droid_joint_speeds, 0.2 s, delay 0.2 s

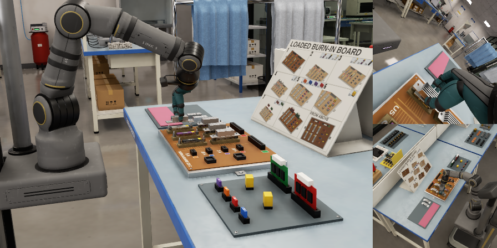R joints 57 16 45 106 26 73 -111, 410 1 865, 0 0 -100, 1 100 0, 18, tips 13 25 104, 18 55 105, 3 55 105. Torso joints 395. Base. Camera 119 -1230 1185, 24 94 -26, 97 -25 -3

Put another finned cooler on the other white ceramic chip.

[0.12, 0.10, 0.14, 0.03, -0.07, -0.07, 0.00, 0.96, 0.000, 0.000, 0.000, 0.000, 0.000, 0.000, 0.000, 0.000, 0.000, 0.000, 0.000, 0.000, 0.00]
